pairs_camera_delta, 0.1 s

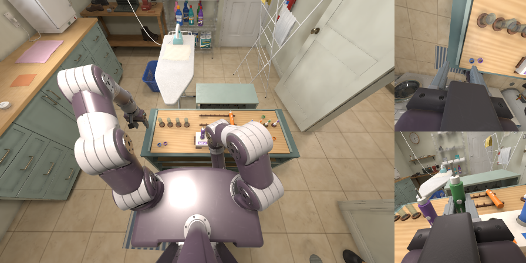R 115 -5 816, 0 -87 50, 100 0 1, 25. L -327 -35 780, 0 50 87, 100 0 0, 52. Base. Head 0 60. Camera 850, 0 -50 -87

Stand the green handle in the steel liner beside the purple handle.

R: position x=+0 y=+2 z=+4 grip=-5 | L: position x=+0 y=+0 z=+0 | base forward=+0 left=+0 turn_left=+0.0
